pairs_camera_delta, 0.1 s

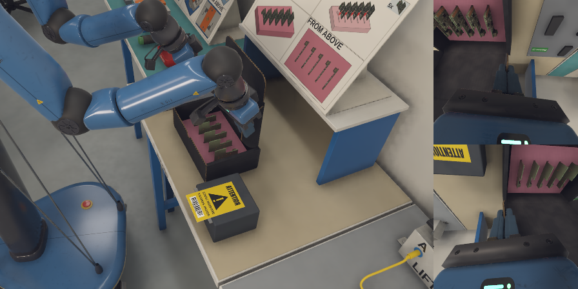R 69 -37 906, 26 48 84, -60 -60 53, 6. L -33 -191 1059, 53 50 69, -20 -71 67, 6. Base. Camera 794, 4 -69 -72

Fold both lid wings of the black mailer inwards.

R: position x=-7 y=-2 z=+5 rotation rx=+0.7 ry=+6.9 rz=+4.4 grip=-6 | L: position x=-1 y=+9 z=-5 rotation rx=+0.9 ry=-3.6 rz=-7.2 grip=-6 | base forward=+0 left=+0 turn_left=+0.0
